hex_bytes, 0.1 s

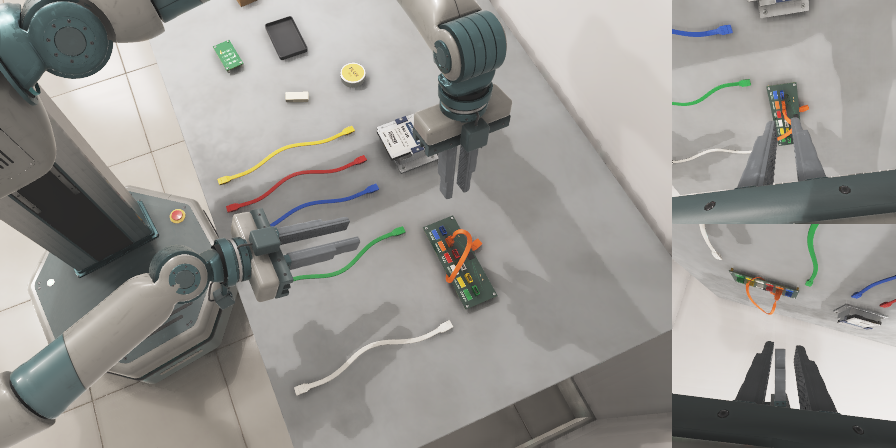R 8 762 305, 88 32 35, -40 12 91, 28. L 185 753 385, 10 97 -24, 92 0 39, 20. Camera 1717, -1 92 39, 100 1 0

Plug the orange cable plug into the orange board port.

done
